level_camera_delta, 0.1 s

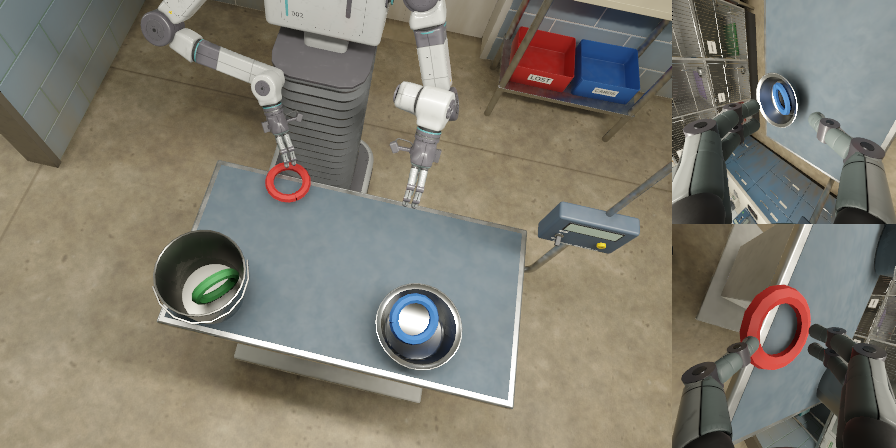R -83 1371 823, 25 74 -62, 28 -67 -69, 55, tips 0 -37 145, 12 35 146, -12 35 146. L 249 1120 575, -15 77 -62, 17 64 75, 54, tips 0 37 146, 12 -34 147, -12 -35 146. Camera 1445, 5 91 40, 100 -5 0

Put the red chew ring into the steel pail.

R494507523484500493499t500500500i500500500m500500500 L500500500500500500501t500500500i500501500m500500500
